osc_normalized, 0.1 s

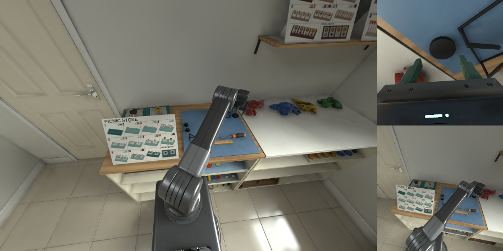R 702 -521 54, 28 -19 -94, 57 82 1, 76. Base. Head -6 46. Camera -87 -11 759, 69 -7 -72, -11 -99 0

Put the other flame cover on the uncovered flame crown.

[0.000, 0.005, 0.004, 0.000, 0.000, 0.000, -0.38, 0.000, 0.000, 0.000, 0.000, 0.000]
